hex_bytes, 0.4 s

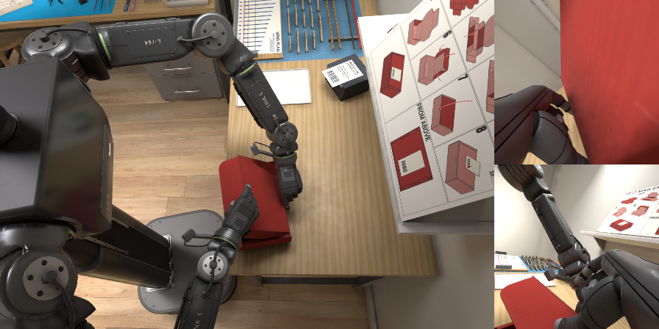R -91 728 263, -3 69 72, 66 -53 53, 32, tips 12 8 105, 13 70 105, 6 36 62, -8 34 56, -18 33 50. L 24 872 311, 2 99 -11, -15 11 98, 49, tips 12 2 105, 12 -81 105, 5 -37 62, -8 -34 55, -18 -32 50. Base. Camera 1723, -9 90 43, 99 10 0

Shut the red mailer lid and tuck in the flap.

7EE78484779A740846960800800800800800800800800800800800800800800800800800800800800800657800800800800800800800800800800800800800800800800800800
